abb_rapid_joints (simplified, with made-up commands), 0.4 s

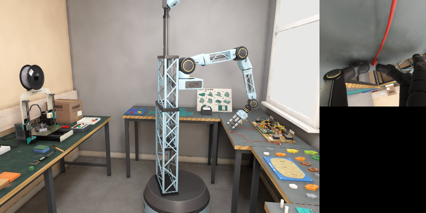R joints -3 74 -5 93 24 49 114, 557 45 13, -52 22 -82, -66 -72 22, 14, tips 0 -20 158, 30 112 167, 0 18 160, -30 109 168. Torso joints 738. Base. Camera -506 -1774 635, 19 96 -21, 98 -19 0
MoveAbsJ [-2.6,73.7,-5.3,92.9,24.0,48.9,114.4], v10, fine, tool0;
g_MoveTo 14.3;
Set_thumb [0.0,-20.1,158.0];
Set_index [30.3,111.7,167.2];
Set_middle [0.0,17.5,160.1];
Set_ring [-30.3,108.8,168.3];
Set_torso [738.4];
Set_base [0.0,0.0,0.0];

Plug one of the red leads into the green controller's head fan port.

MoveAbsJ [-2.7,73.4,-5.3,93.1,24.0,49.0,114.4], v10, fine, tool0;
g_MoveTo 15.3;
Set_thumb [0.0,-20.3,158.0];
Set_index [30.3,124.2,157.3];
Set_middle [0.0,17.4,160.1];
Set_ring [-30.3,123.9,157.2];
